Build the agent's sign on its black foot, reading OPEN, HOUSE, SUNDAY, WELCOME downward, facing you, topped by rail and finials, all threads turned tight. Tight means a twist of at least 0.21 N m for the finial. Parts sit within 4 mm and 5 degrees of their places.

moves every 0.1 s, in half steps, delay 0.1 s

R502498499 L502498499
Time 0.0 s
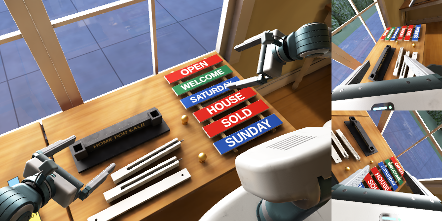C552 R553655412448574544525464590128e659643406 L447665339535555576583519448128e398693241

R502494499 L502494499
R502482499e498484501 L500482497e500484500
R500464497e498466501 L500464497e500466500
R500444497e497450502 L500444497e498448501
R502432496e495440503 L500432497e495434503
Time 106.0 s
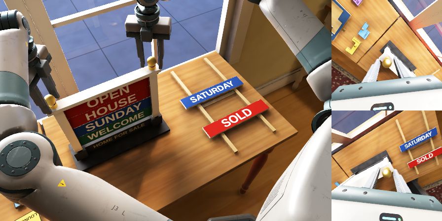C552 R485656416500600500598500519050e567596438 L411656375501600500481500598051e442601296

R502498499500390500500 L503498498498390501500
R503498498500436500460 L503498498498436501460
R503498498500472500460 L502498499500472500460
R503498498501490502460 L502498499500490500467
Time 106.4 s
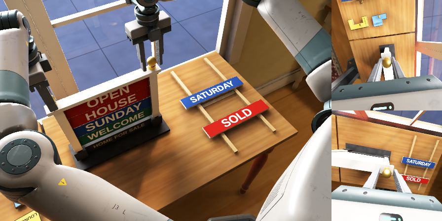C552 R485656416500600500584500554031e567598439 L411656375500600499446501584031e443601296

R502498499501496502490
R502498499500508500490 L502498496501508502500
R502498499500548500490e495494496 L502498496501548502500
R500498497500596500500 L502498496500596500500
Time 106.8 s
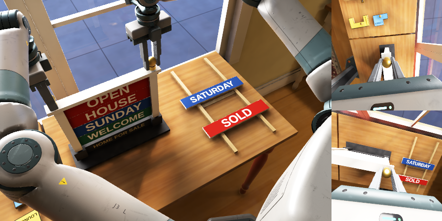C552 R485656416500600500587500549031e567598439 L411656375500600500451500587031e443601296

R500498497500632500500e498484494 L500498497500632500500
R500498497500650500500 L502498499500648500500
R502498499501656502500e499476491 L503498498502654499500
R502498499501658502500 L503498498502656499500
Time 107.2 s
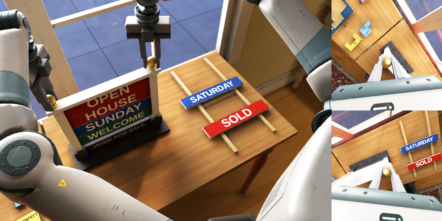C552 R485656416500600500597500477031e567595438 L411656375500600500523500597031e442602296

R502498499501658502500e499474491 L503498498502658499500
R500498497501660502500 L502498496500658500500
R502498499501660502500e498474490 L502498496500658500500
R502498499501660502500 L502498496500658500500
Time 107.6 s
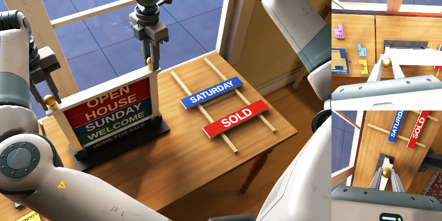C552 R485656416500600500535500406031e568590437 L411656375500600500593500536031e442603296

R502498499501660502500e498470487 L502498496500658500500
R502498499500660500500 L502498499499658498500
R502498499502660499500 L502498499499658498500
R502498499502660499500e493470483 L502498499499658498500
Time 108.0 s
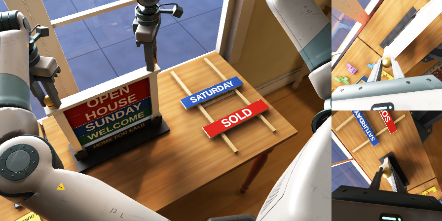C552 R485656416500600500461500408031e569586435 L411656375500600500593500462031e442604296

R502498499502660499500 L503498498500658500500
R502498499502660499500e492464479 L502498496500658500500
R503498498502658499500 L504498495499658498500
R503498498502658499500e494464477 L502498496499658498500
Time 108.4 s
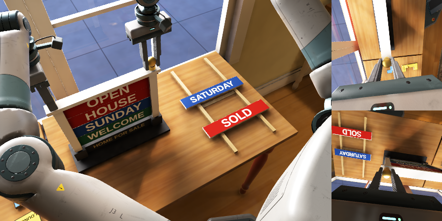C552 R485656416500600500404500471031e569580433 L411656375500600500532500405031e442604296

R503498498502658499500 L502498496499658498500
R502498499502652499500e489464474 L502498496497650500500
R502498499500612500500 L503498498498610501500
R502498499500566500500 L503498498498564501500
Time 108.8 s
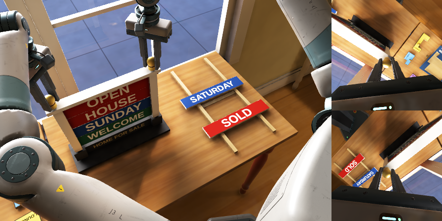C552 R485656416500600500415500553031e569574429 L411656375501600500450501413031e442605296

L502498496498528501500
hold
hold
hold
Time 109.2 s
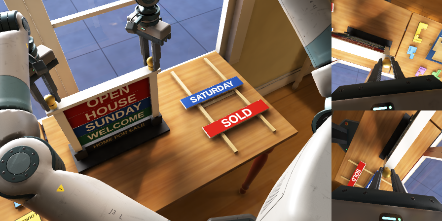C552 R485656416500600500419500559031e569573429 L411656375501600500444501417031e442605296

R503498498500500500520 L502498496498500501519
hold
hold
hold
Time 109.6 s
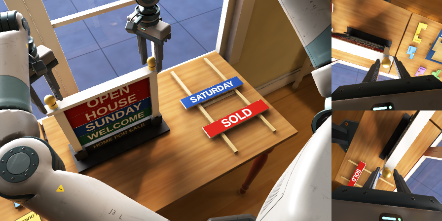C552 R485656416500600500419500559051e569573429 L411656375500600500444500417050e442605297

R502498499500492500500 L502498499500492500500
R502498499500452500500 L502498499500452500500
R502498499500404500500e493530515 L502498499500406500500
R502500499500368500500 L503498498500370500500
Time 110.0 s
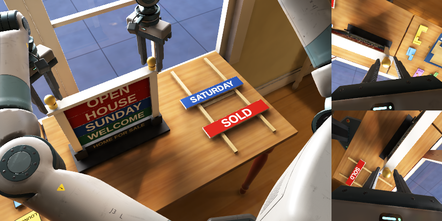C552 R485656416500600500409500541051e569575430 L411656375500600500461500408050e442605297

R502500499500350500500 L503498498500352500500
R502498499500344500500e494542519 L503498498501346502500
R503498498500342500500 L503498498500344500500
R502498499500342500500e492536513 L503498498500342500500
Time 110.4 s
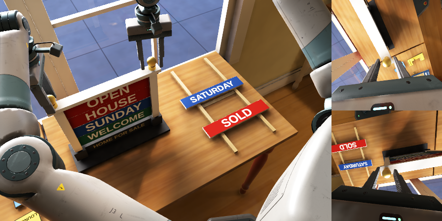C552 R485656416500600500408500461051e569581433 L411656375500600500541500409050e442604296

R502500496500340500500 L502498496500342500500
R502498499500340500500 L503498498500342500500
R502498499500340500500e491536511 L503498498500342500500
R502498499500342500500 L503498498500342500500
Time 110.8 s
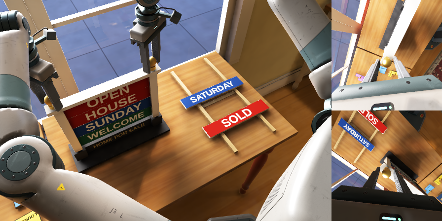C552 R485656416500600500471500404051e569587436 L411656375500600500596500472050e442604296

R502498499500342500500e490530507 L502498499498342501500e507492510
R503500498500340500500 L500498497498342501500
R502498499500340500500e490530507 L502498499500342500500
R502498499500340500500 L503498498501342502500
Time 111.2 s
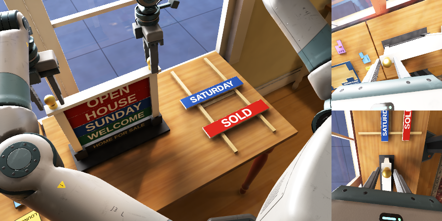C552 R486656416500600500554499416051e568591437 L411656375500600499584500554050e442603297

R500498497501340502500e491526504 L503498498501342502500
R502498496500340500500 L502496496500342500500
R502498496500340500500 L502498496500342500500
R502498499500342500500e491528504 L502498496500342500500
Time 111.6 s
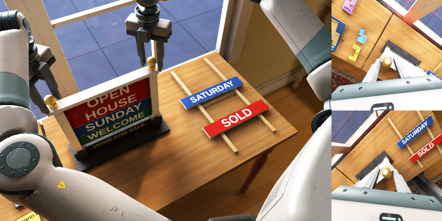C552 R485656416500600500599500488051e567595438 L411656375500600500513500599050e442602296

R502500499500350500500 L503498498500350500500
R502498499500390500500 L502498499500390500500
R503498498500436500460 L502498499500436500460
R502498499500472500460 L502498499500474500460
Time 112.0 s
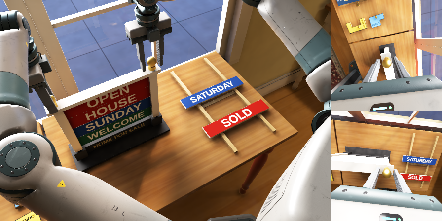C552 R485656416500600500585500553032e567598439 L411656375500600500448500585032e442601296

R502498499500490500460 L503498498500492500460
R502498499500498500490 L502498496500498500490
R502498499501508502490 L502498496500508500490
R500498497501548502490e498492497 L502498496500548500490
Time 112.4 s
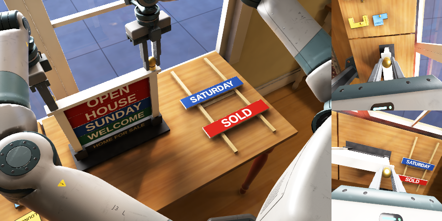C552 R485656416500600500584500554030e567599439 L411656375500600500447500585031e442601296

R502498499501594502500 L502498496500594500500
R502498499500632500500e500478493 L503498498500630500500
R502498496500650500500 L503498498500648500500
R502498496500656500500 L503498498500654500500
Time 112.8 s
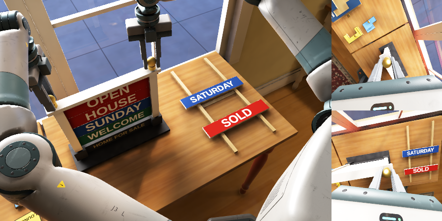C552 R485656416500600500599500488030e568595438 L411656375500600500513500599031e442602296

R500498497500658500500e496478491 L503498498500656500500
R502498499500660500500 L502498496500658500500
R502498499500660500500 L502498496500658500500
R502498499500660500500e498476490 L502498496500658500500
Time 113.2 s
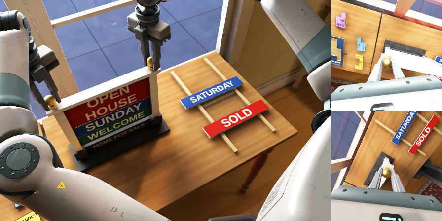C552 R485656416500600500563500423030e568592437 L411656375500600500577500563031e442603296

R502498499502660499500 L500498497500658500500
R503498498502660499500e495470486 L500498497500658500500
R503498498502660499500 L502498499500658500500
R502498499501658502500e498470487 L502498499500658500500
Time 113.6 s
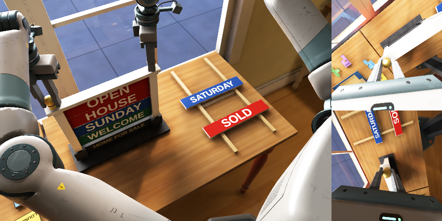C552 R485656416501600500482500402030e568587436 L411656375500600500599500483031e442604296

R502498499501658502500 L503498498500658500500
R502498499501660502500e496468483 L502498496500658500500
R502498499502660499500 L502498496500658500500
R502498499502660499500e492466479 L502498496500658500500
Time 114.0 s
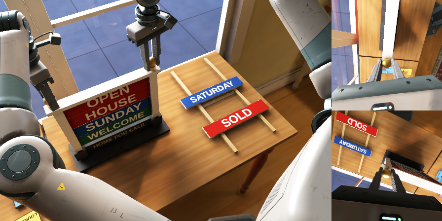C552 R485656416500600500413500450030e569582434 L411656375500600500551500414031e442604297

R502498499502660499500 L502498496500658500500
R502498499502660499500e493462476 L503498498500658500500
R503498498502652499500 L503498498500650500500
R503498498500612500500 L502498499500610500500
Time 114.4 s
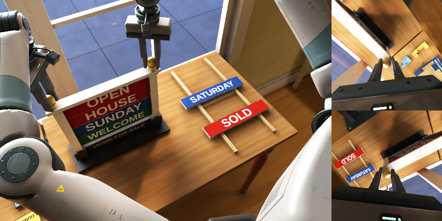C552 R485656416500600500406500534030e569576430 L411656375500600500469500405031e442605296

L502498499500564500500
hold
R502498499 L503498498
L503498498500504500500
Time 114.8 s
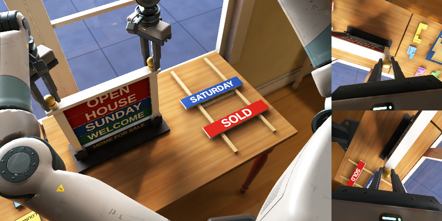C552 R485656416500600500419500558030e569574429 L411656375500600500444500417031e442605297

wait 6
L503498498
hold
hold
R502498499500500500520 L503498498500500500519
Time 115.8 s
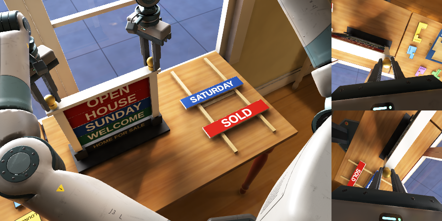C552 R485656416500600500419500558030e569574429 L411656375500600500443500418031e442605297

hold
hold
hold
R502498496500474500500 L503498498500474500500
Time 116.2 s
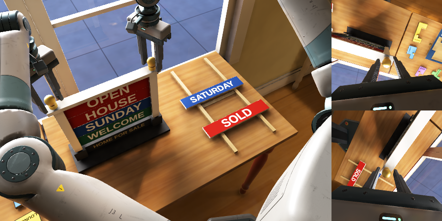C552 R485656416500600500419500558050e569574429 L411656375500600500443500418050e442605297

R502498496500428500500e493520507 L503498498500428500500
R503498498500386500500 L503498498500386500500
R502498499500358500500 L503498498500360500500
R502498499500346500500e491542519 L500498497500348500500
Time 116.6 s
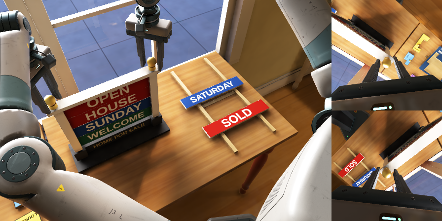C552 R485656416500600500401500513050e569578431 L412656375500600500489500401050e442605297

R503500500500342500500 L500498497500344500500
R502498499500342500500e493536515 L500498497500342500500
R503498498500342500500 L503498498500342500500
R502498499500340500500 L503498498500342500500
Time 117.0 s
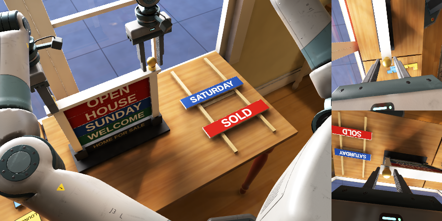C552 R485656416500600500426500433050e569583434 L411656375500600500568500426050e442605297

R502498499500340500500e491536511 L503498498500342500500
R502498499500340500500 L503498498500342500500e506492508
R502498499500340500500 L503498498500342500500
R503498498500340500500e490530507 L502498496498342501500
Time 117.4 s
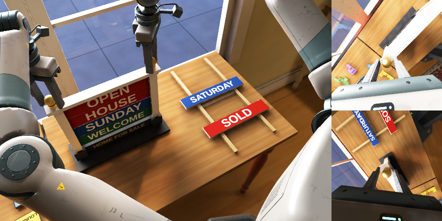C552 R485656416500600500503500400050e568589436 L412657375500600500600500504050e442603296

R500498497500340500500 L502496496498342501500
R500498497501340502500 L503498498500342500500
R502500499501342502500e490530507 L503498498501342502500
R503498498500342500500 L500498497501342502500
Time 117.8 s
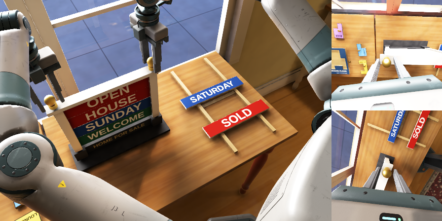C552 R485656416500600500579500438050e568593438 L412656375500600500562500578050e442602296

R503498498500340500500e491526504 L500498497500342500500
R502498496500340500500 L503498498500342500500
R502498499500340500500e490524502 L503498498500342500500
R502498499500366500500 L503498498500368500500
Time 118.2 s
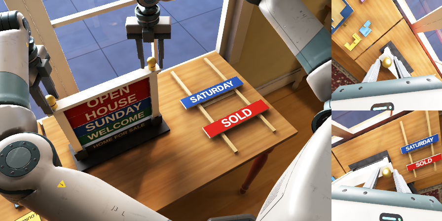C552 R485656416500600500598500521050e567597439 L412656375500600500481500598050e442601296

R502498499500412500500 L502498499500414500500
R500498497500456500460 L502498496500458500460
R500500497500484500460 L503498498500484500460
R502498499500496500462 L503498498500494500465
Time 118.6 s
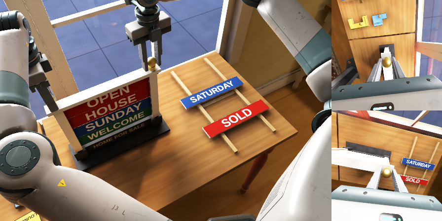C552 R485656416500600500583500555030e567598439 L412656375500600500447500585030e442601296

hold
R502498499500526500500 L502498499500526500500
R502498499501572502500e498492497 L502498496500572500500
R502498499501616502500 L502498496500616500500
